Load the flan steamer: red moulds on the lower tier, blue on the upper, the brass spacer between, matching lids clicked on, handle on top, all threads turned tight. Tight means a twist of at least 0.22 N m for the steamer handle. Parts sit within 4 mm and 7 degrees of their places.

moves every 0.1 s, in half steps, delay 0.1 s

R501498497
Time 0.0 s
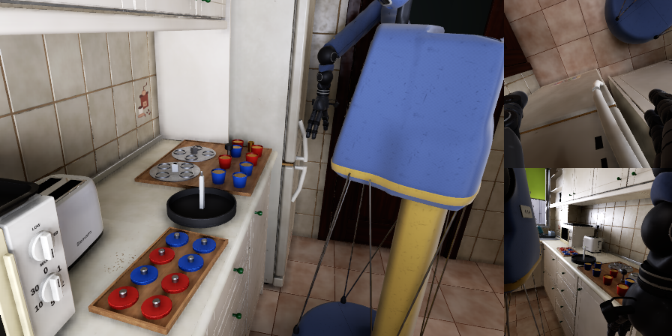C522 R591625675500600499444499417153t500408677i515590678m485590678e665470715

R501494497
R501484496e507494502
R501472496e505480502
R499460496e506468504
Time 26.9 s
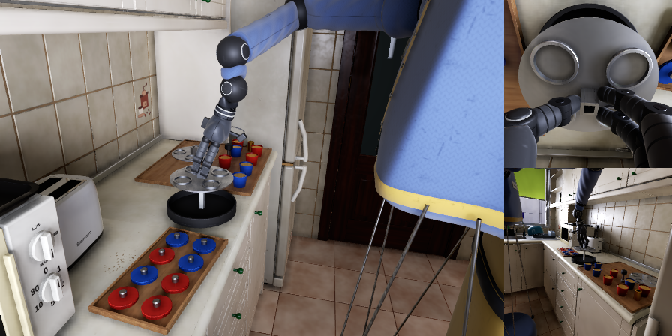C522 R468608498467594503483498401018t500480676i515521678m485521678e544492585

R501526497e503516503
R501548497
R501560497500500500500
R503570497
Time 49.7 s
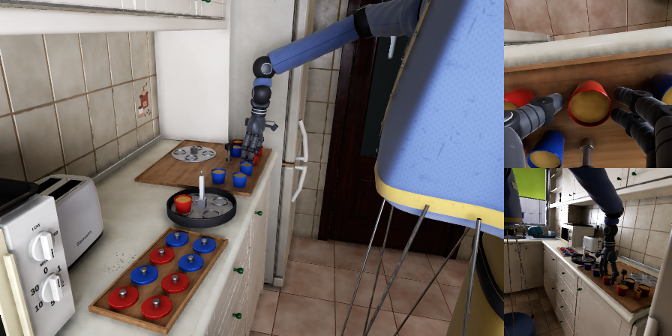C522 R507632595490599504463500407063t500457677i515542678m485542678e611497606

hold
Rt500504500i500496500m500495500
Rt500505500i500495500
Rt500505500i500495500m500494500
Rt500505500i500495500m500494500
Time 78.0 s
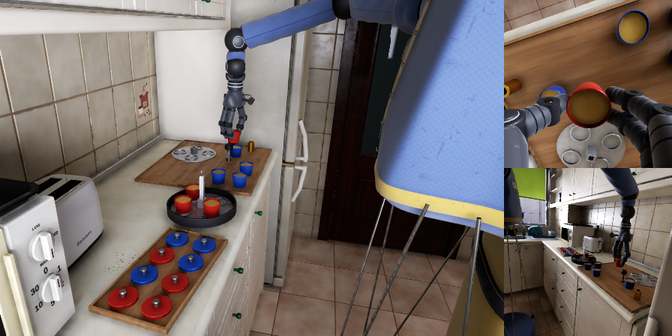C522 R487608592500600501453501412043t500466676i515531678m485532678e587481602

R492508388497466499500e461502491
R492508386497466499500e458500489
R492506386498466501500e460502489
R492508386498466501500e455506486
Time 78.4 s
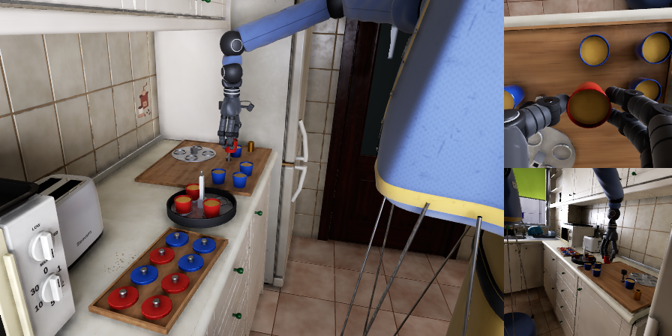C522 R485611569500600501476501403043t500466676i515531678m485532678e578481600

R492506386498468501500e447504483
R492506388500468500500
R492506388500466500500
R492508386497466499500
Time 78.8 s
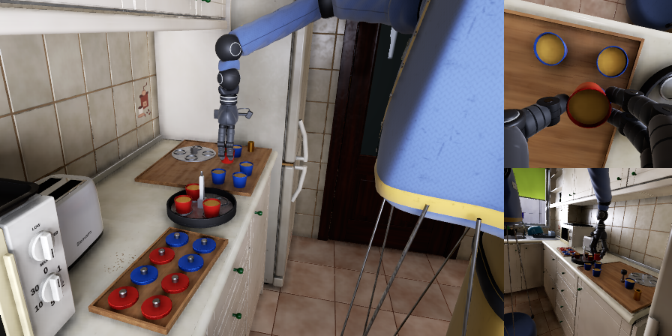C522 R483613546500600501500501400043t500466676i515531678m485532678e566481596

R492508386497466499500e436506474
R494508386498466501500e429506466
R492506388500468500500e428504464
R494506392500470500500e432510464
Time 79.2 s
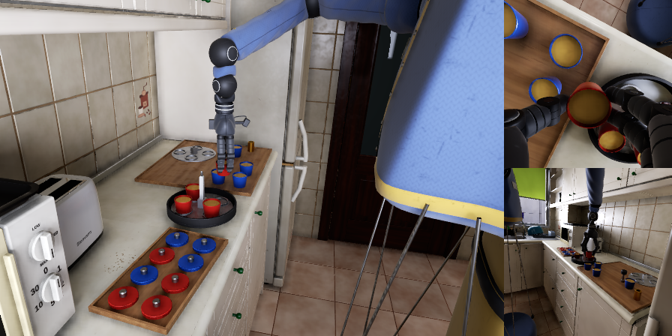C522 R481615523500600501524501403043t500466676i515531678m485532678e551482589

R493506403498472501500e439510464
R496504429498478501500e457504475
R499502454498486501500e472506482
R501498478500494500500e489506493
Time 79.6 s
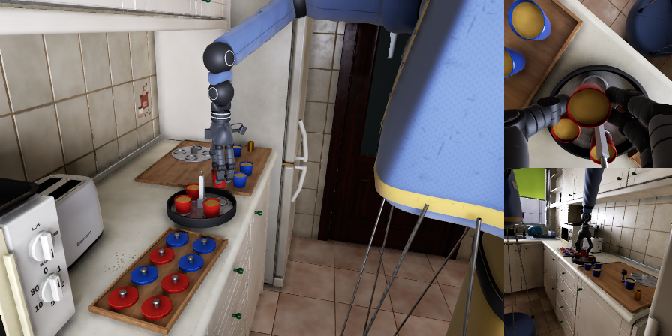C522 R480617508500600501539501408043t500466676i515531678m485532678e540482583

R501498491
hold
hold
hold
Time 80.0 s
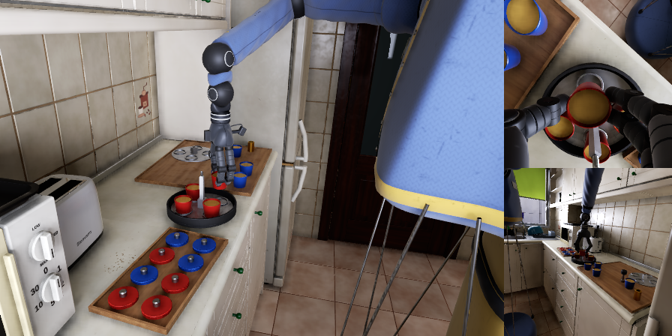C522 R480617507500600501540501408043t500466676i515531678m485532678e539483582

hold
hold
R501498497
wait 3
R501508497
R502522495
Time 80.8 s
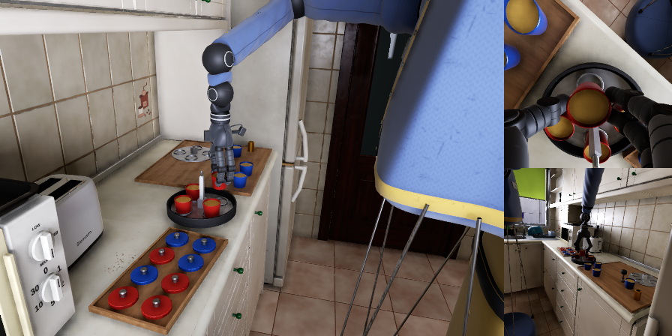C522 R480618507500600501540501408043t500466676i515531678m485532678e539483582

R502540495498500501500
R503548497
R506542498
R503530497
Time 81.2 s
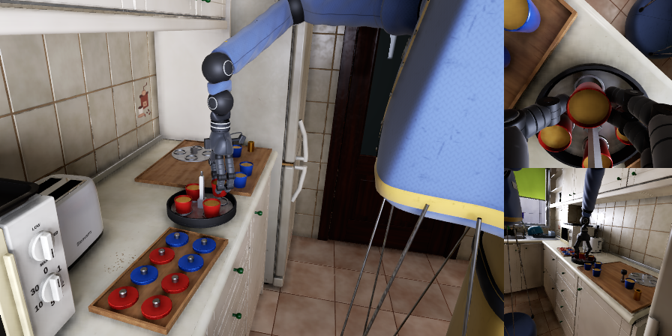C522 R480626507500600500540500408043t500466676i515531678m485532678e539490582

R501520497e495514498
R501514496e495508498
R501506496
hold
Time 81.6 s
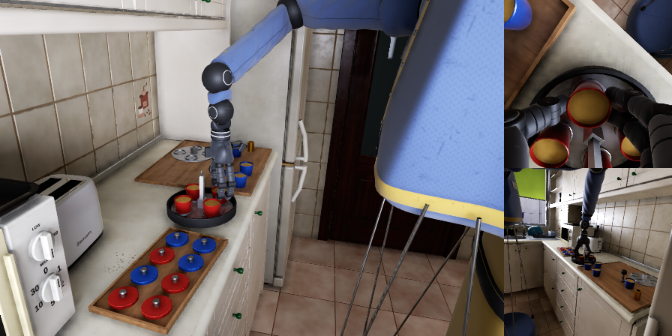C522 R480631506500600500540500408043t500466676i515531678m485532678e537492581

hold
Rt500506499i500496499m500495499
Rt500499500i500499500m500499500
Rt500498500i500501500m500501500
Rt500497500i500503500m500503500
Rt500497500i500504500m500504500
Rt500493500i500508500m500508500
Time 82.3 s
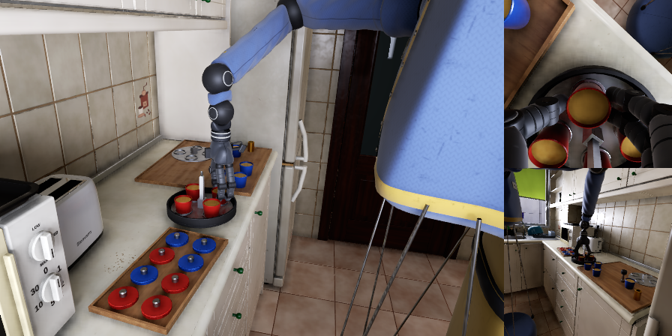C522 R480631506500600500540500408049t500463676i515534678m485535678e538492581

Rt500495500
hold
Rm500502500
hold
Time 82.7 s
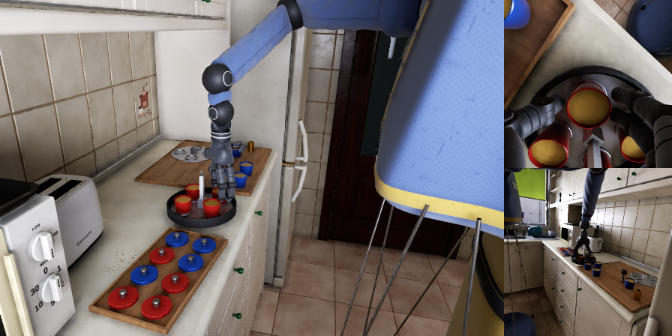C522 R480631506500600500540500408060t500458676i515540678m485541678e538492581

hold
R501496497
R501488497
R501474497
R507456485500502500500
R521442463500504500500
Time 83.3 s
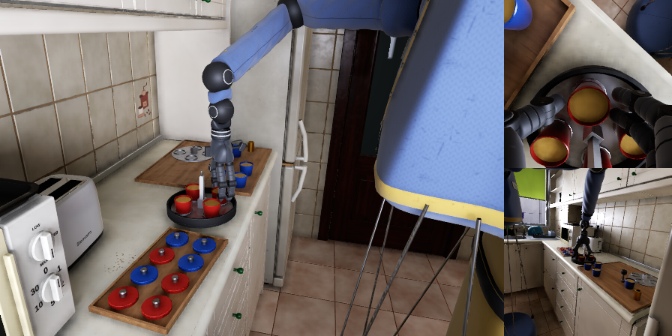C522 R481626506500600499540500408060t500458676i515540678m485541678e538489582

R534446439498508501500
R540464416497512503500e483494487
R529482401495516504500e463502473
R503494393495518504500
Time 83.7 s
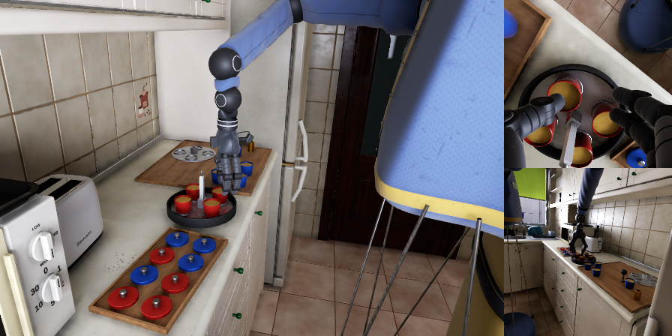C522 R488619493498600498534499406060t500458676i515540678m485541678e534487579

R472500395495518504500
R452506400495518504500
R440506407495516504500e434522440
R435506411495516504500e436516438
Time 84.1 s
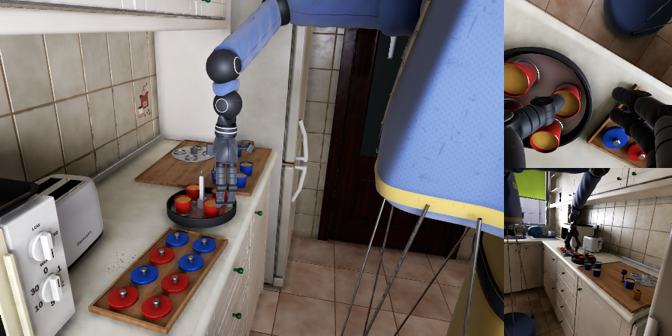C522 R479620470494600495520497402060t500458676i515540678m485541678e519491566

R435506411498514505500
R435506411498514505500
R435508411496514506500
R433506411496516506500e451526434
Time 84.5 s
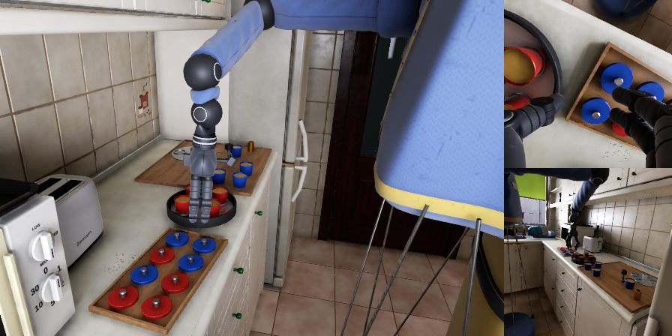C522 R465621452491599494509495401060t500458676i515540678m485541678e506495551

R436508414498516507500e450518431
R440506419498514507500e456516431
R453506434498510505500e468520446
R464498453498508505500
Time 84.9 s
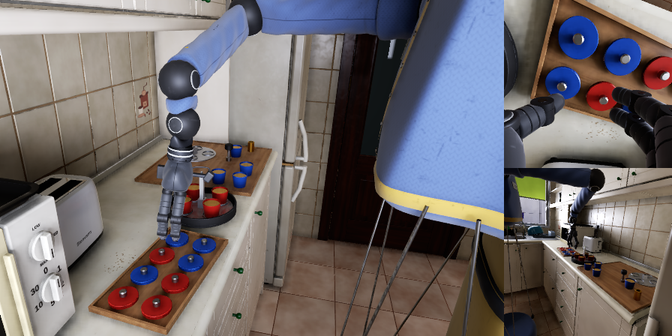C522 R453623437488599494500494400060t500458676i515540678m485541678e496498536

R484506474
hold
R501498496
hold
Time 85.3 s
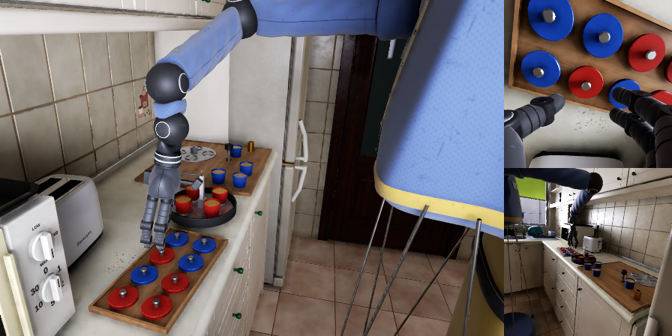C522 R450624433486599493497493400060t500458676i515540678m485541678e495500533

hold
Rt500508500i500492500m500492500
Rt500512500i500488500m500488500
Rt500512500i500488500m500488500
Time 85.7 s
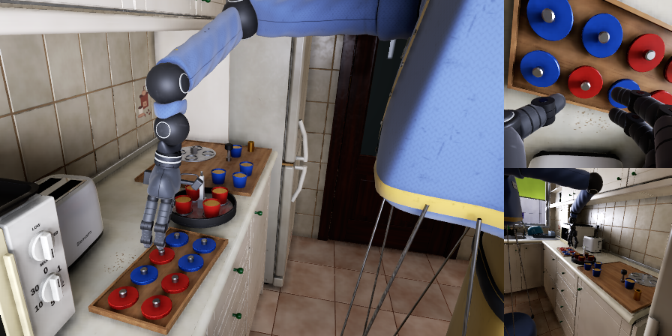C522 R450624432486599493498493400045t500466676i515533678m485533678e494500533

Rt500512500i500488500m500488500
Rt500503500i500498500m500498500
Rt500502500i500498500m500497500
Rt500502500i500499500m500498500
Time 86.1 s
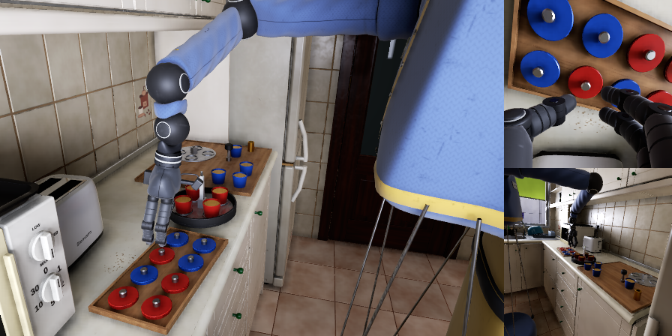C522 R450624432486599493498493400031t500473676i515527678m485526678e494500533

Rt500507498i500494498m500494498
Rt500501500i500499500m500499500
Rt500505499i500496499m500496499
Rt500499501i500500501m500500501
Rt500502500i500499500m500498500
Rt500498501i500500501m500500501
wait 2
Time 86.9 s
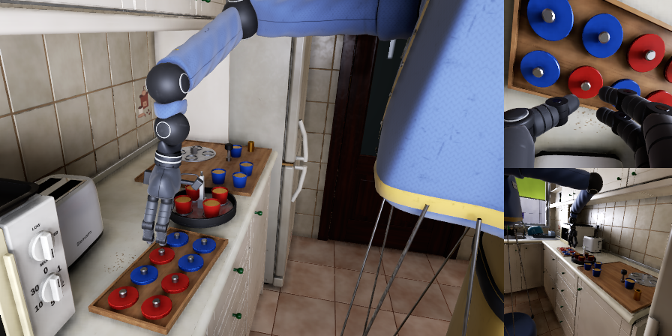C522 R450624432486599493498493400025t500476677i515523678m485523678e494500533

R500510500
R498524501
R498538501
R498540501
R499534498
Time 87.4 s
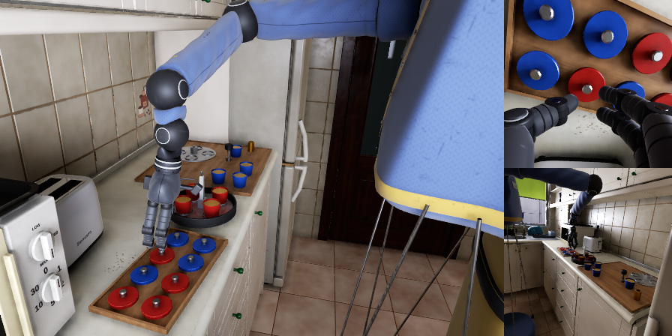C522 R449629433486599493498493400025t500476677i515523678m485523678e495505533

R501522497
R501510497
hold
hold
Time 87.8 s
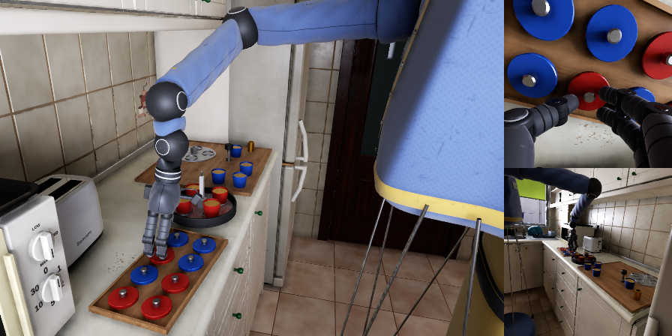C522 R449634433486599493498493400024t500476676i515523678m485523678e495507532

Rt500504500i500495500m500494500
hold
Ri500495500m500494500
Rt500504500i500495500m500494500
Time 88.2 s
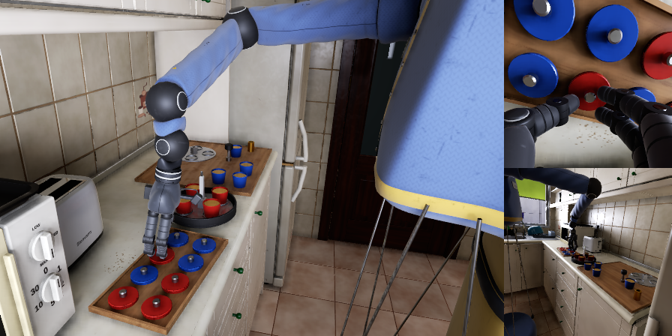C522 R449634433486599493498493400018t500478676i515519678m485518678e495507532

Rt500505500i500499500m500495500
hold
Rt500505500
Rt500501500i500498499
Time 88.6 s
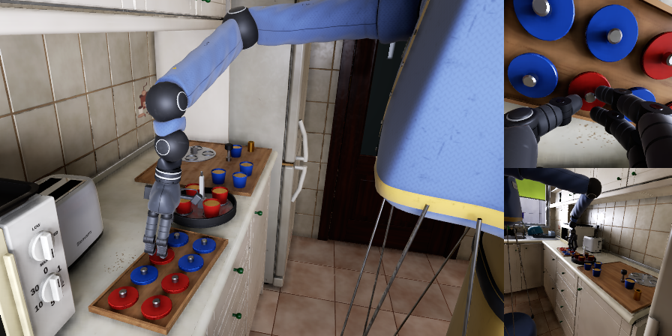C522 R449634433486599493498493400010t500483676i515519679m485513678e495507532

Rt500502499i500495499m500497499
Rt500505498i500493498m500494498
Rt500507497i500492497m500493497
hold
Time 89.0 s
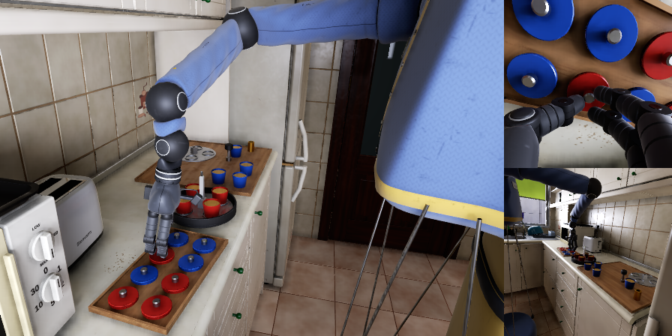C522 R449634433486599493498493400005t500485676i515516678m485508677e495507532

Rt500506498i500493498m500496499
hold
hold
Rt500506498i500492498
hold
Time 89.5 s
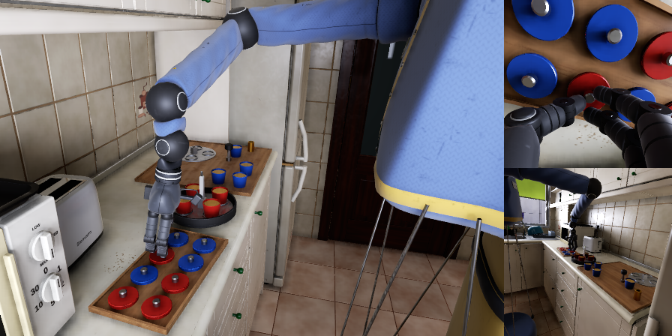C522 R449634433486599493498493400002t500486676i515516678m485504676e495507533

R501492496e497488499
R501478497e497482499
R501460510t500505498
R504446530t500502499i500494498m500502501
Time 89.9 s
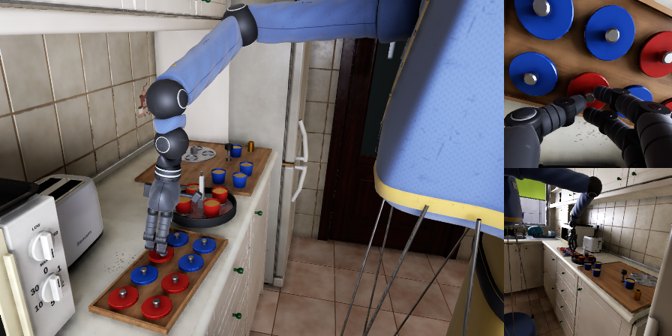C522 R449629435486599493498493400000t500487675i515514678m485504676e495504534

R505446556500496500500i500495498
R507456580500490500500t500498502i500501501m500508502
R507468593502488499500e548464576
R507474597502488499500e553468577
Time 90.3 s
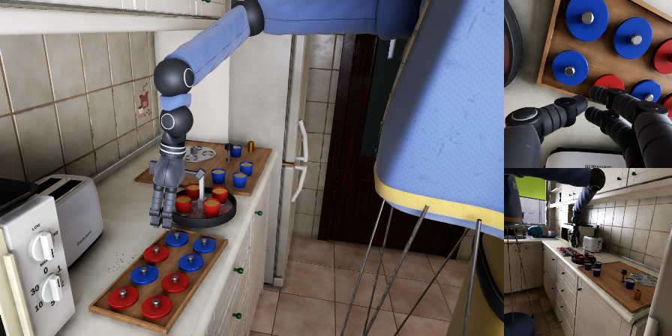C522 R450620452486599493504493400003t500487676i515512678m485511678e503496547

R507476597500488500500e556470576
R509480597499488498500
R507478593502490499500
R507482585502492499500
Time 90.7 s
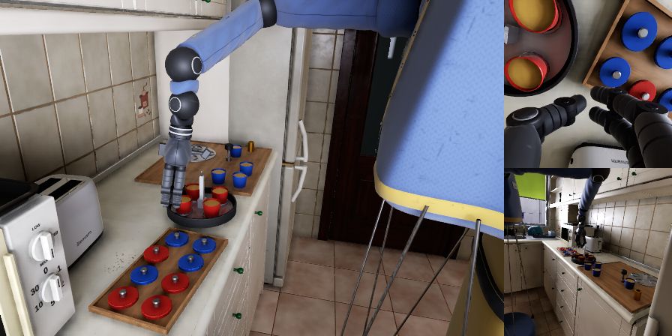C522 R451616472487599491512493401004t500487677i515512678m485512678e515490562

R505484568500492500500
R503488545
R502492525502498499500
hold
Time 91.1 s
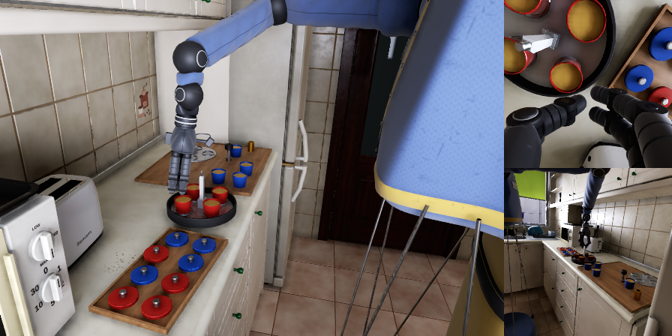C522 R452614481487599491515493401004t500487677i515512678m485512678e522488569

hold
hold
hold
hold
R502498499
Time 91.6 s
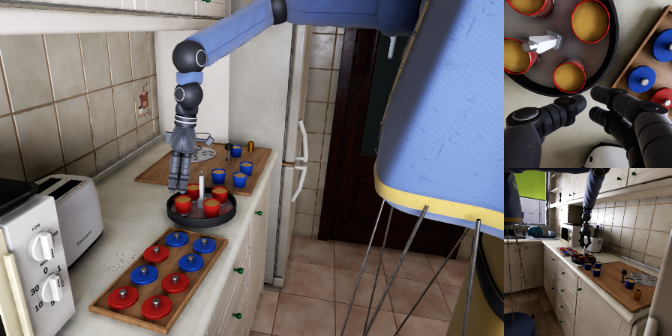C522 R452614481487599491515493401004t500487677i515512678m485512678e522488569

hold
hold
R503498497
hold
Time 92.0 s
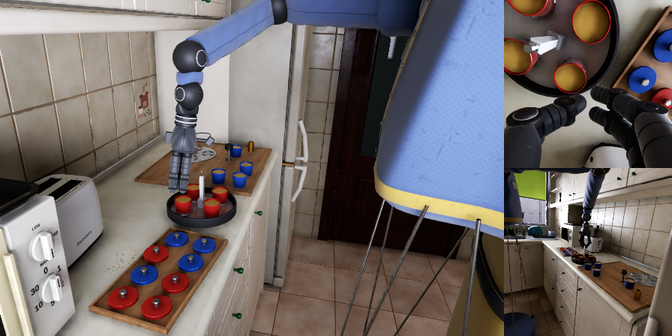C522 R452614481487599491515493401004t500487677i515512678m485512678e522488569

hold
R500490489500502500500t500495500i500504500m500504500
R498484475500506500500t500489500i500511500m500511500e487494488
R493494445500516500500m500510500e465504466
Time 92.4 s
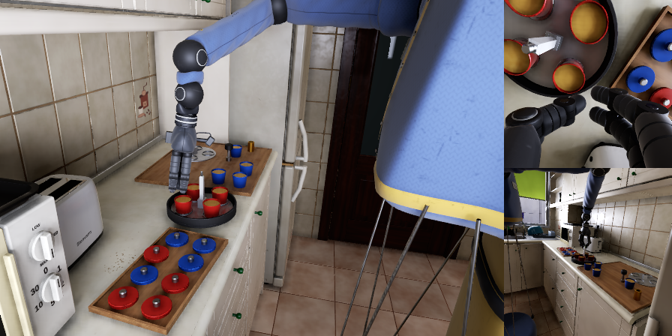C522 R452613480487599491513493401011t500482677i515516678m485516678e521488568

R491510414500526500500e445522445
R489522396500530500500e433532430
R486522388500534500500e430534423
R488522388500534500500e433534418
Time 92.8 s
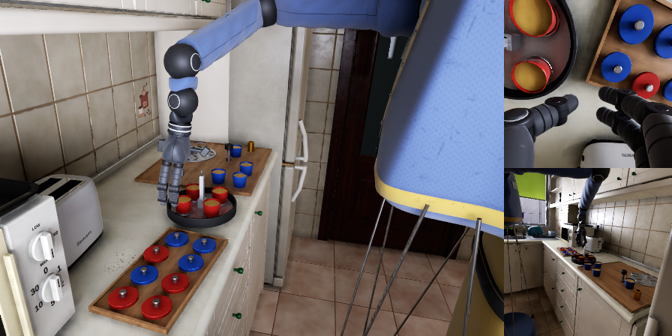C522 R449617460486599494492493401025t500476677i515523678m485523678e508492554

R489524389501534502500e437538412
R489520396501532502500e442536412
R492518405500528500500e452532417
R494516428500522500500
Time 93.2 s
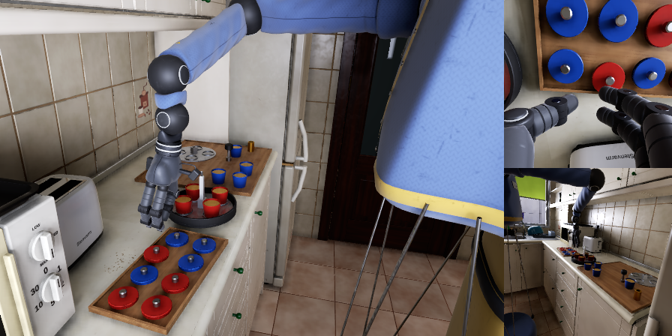C522 R447622439485599498470493405025t500476677i515523678m485523678e496499535

R493504451501514502500
R500508477
hold
hold
